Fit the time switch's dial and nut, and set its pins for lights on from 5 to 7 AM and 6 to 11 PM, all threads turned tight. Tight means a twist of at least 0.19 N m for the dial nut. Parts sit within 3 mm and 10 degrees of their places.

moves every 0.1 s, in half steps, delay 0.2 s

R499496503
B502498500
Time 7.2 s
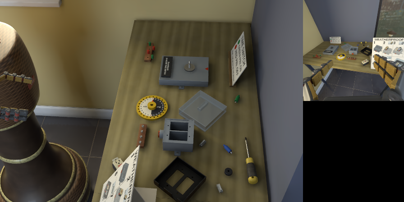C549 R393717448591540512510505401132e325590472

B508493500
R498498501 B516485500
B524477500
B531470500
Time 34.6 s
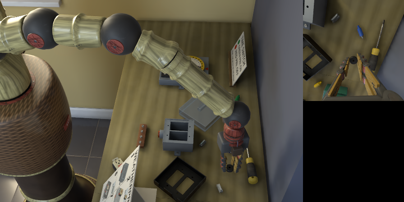C549 R554787427505600499598495521026e469655446

R486420575496486473500
R484446595498486477500
R480474610498484481500
R479488613499484483500
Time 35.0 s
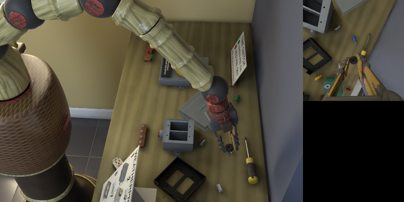C549 R552769437526597497592476530026e460629452

R475496615501484488500
R474496615502486490500
R475494615503486492500
R473498614503486497500
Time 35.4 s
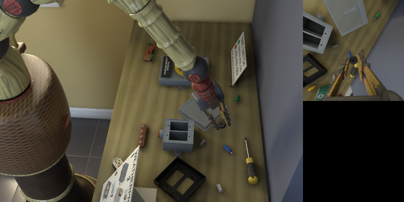C549 R547767460536593499586467540026e456620463

R475498613502484499500
R477496614502484499500
R475498615503484501500
R475496615501486502500
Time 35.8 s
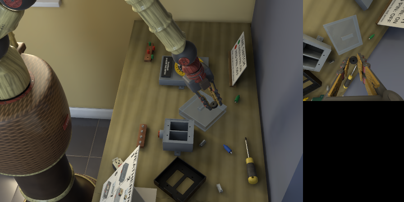C549 R542767484539592504580464548026e453617475

R475494615500486504500
R475494615501484506500
R473498614501484511500
R475498613500484513500
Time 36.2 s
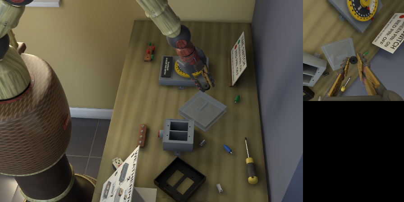C549 R537767507536593507575466556026e452616488

R475496613497486517500
R475496613494486520500
R472496612493486523500
R475498608492486526500
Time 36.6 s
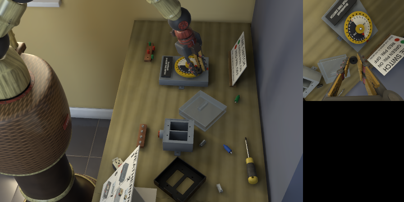C549 R532767531526596509572475565026e450618500

R476504597490486527500
R480510577489488525500
R486520546493492519500
R492524517496490511500
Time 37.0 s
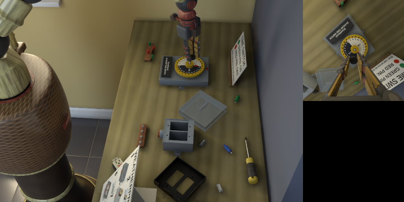C549 R527768552507600503568493573026e451626513

R497518499500466504500
R498504496501436502500
R498496496500408500500
R497498497499392498500
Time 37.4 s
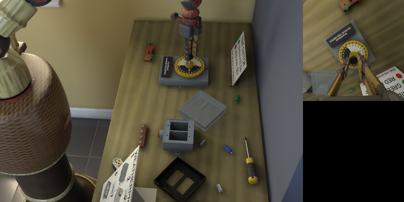C549 R526773557500600500555500584026e454634518

R497500499499384498500
R497500499500382500500
R497498499498382501500
R498498496500382500500
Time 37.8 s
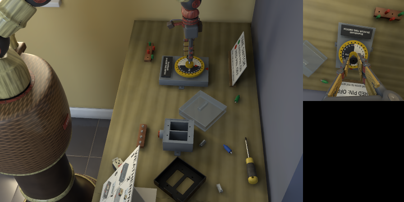C549 R526773557500600500482500598026e454634518

R498498496499380498500
R497498497499380498500
R497498499500382500500
R497498499498382501500
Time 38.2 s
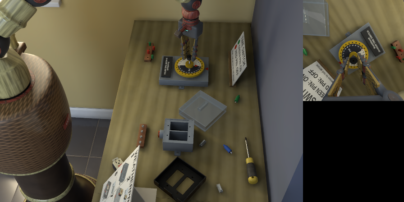C549 R526774556500600500415500553026e454635518

R499498498500382500500
R497498499499380498500
R497498497500380500500
R497498497500384500500
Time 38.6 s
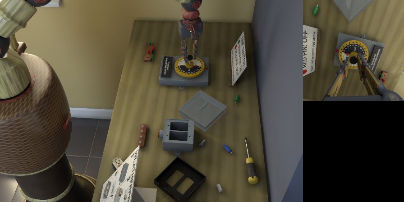C549 R526775556500600500404500473026e454636518

R497498499500396500500
R497498499499414498500
R497498499499448498500
R497496497500480500500
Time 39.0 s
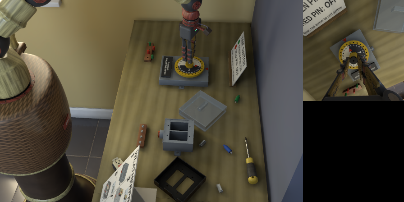C549 R526775556500600500450500414026e454636518

hold
R497496497500500500500
hold
hold
hold
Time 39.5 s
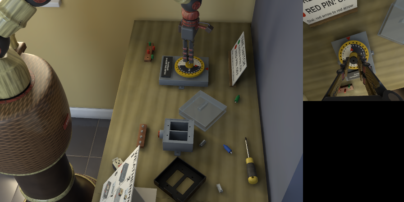C549 R526775556500600500464500407026e454636518

hold
R497494497
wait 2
R498496496
hold
R497496497
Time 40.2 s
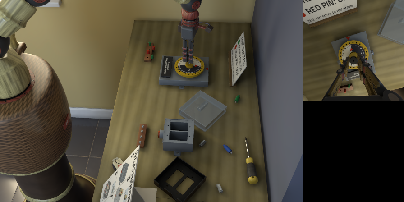C549 R526775556500600500464500407026e454636518

R497498497
R498500496501498502500
R498504496
R499506498
R497506499
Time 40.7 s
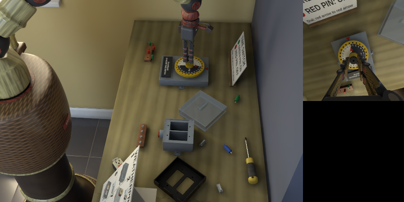C549 R526775556500600500464500407026e455636518

R497508499
R495508498
hold
hold
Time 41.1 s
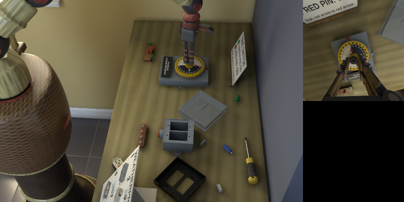C549 R527777556499600500465500407026e455638518

hold
R495500498
R495504498500504500500
R495504498500524500500
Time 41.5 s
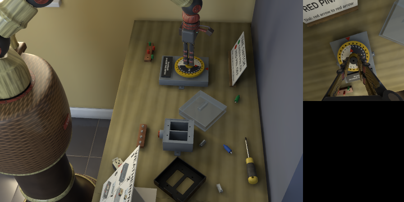C549 R527778556500600500465500407026e455638518

R495504498500548500500
R495504498500578500500
R495504498500600500500
R495504498501614502500
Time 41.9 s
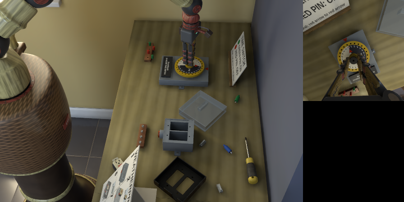C549 R527779556500600500445500417026e456639519

R496504500503616501500
R496504500502616499500
R496504500500616500500
R497502499500616500500
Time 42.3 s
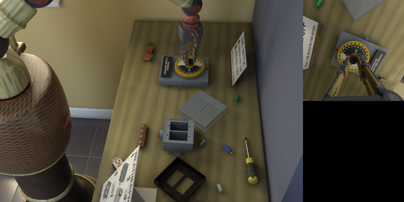C549 R526779556500600500402500479026e456639518

R497502499502618499500
R498502501502618499500
R498502501502616499500
R500502500502616499500
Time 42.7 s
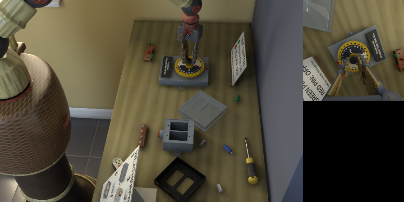C549 R526779556500600500417500556026e455639519

R500502500502616499500
R499502498502616499500
R499502498502616499500
R499502498500618500500
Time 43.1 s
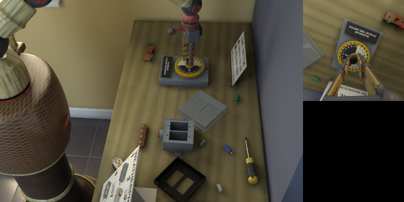C549 R526779556499600500483500599026e455640519

R499502498500618500500
R501502497502616499500
R500502496500616500500
R500502496500616500500
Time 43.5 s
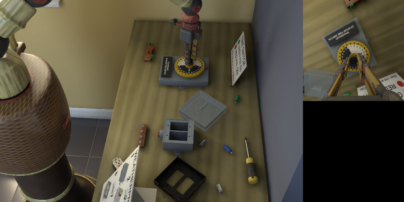C549 R526779556499600500560500580026e455640519

R498502496500618500500
R498502496500618500500
R498502495500616500500
R498502495500616500500
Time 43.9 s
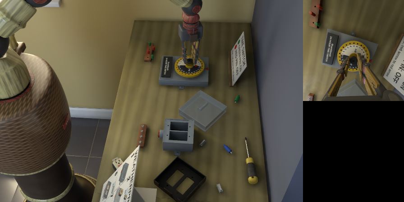C549 R526779556499600500599501512026e455640518

R498502495500614500500
R496502495500594500500
R496502495500570500500
R496502495500540500500
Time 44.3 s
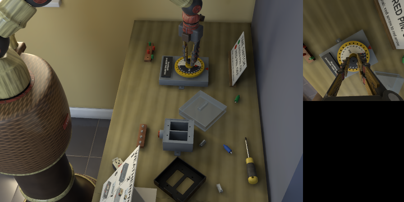C549 R527779556500600501579501438026e455640518

hold
hold
hold
hold
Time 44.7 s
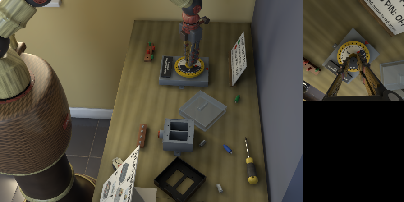C549 R527779556500600501562501421026e455640518

R496502495500500500510
hold
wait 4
R495494498500488500500
R495494498500466500500
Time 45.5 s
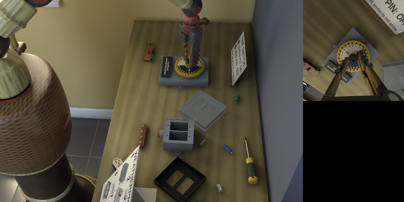C549 R527780556499600501562501421036e455640518

R496494500500436500500
R497494499500408500500
R497496499500390500500
R497496499499382498500
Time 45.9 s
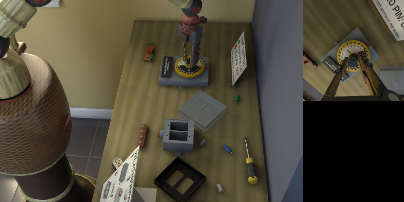C549 R526780556499600501578501437036e455640518

R497496499499382498500
R497494497500382500500
R497494497500382500500
R498494496500382500500
